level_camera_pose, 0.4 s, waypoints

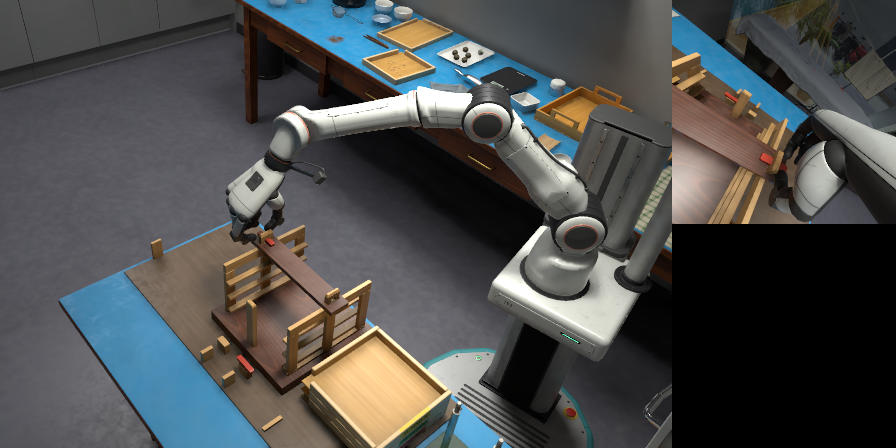R -110 1044 1167, 7 98 16, -80 15 -58, 11, tips 25 43 155, 25 88 157, 9 62 105, -14 57 94, -31 56 84. Base. Camera 1255, 5 65 76, 100 -7 0
R473761542507598516420515442011t500500500i500500500m500500500r500500500l500500500 B500500500

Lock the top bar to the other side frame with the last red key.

R468750541507598516420515442012t500501500
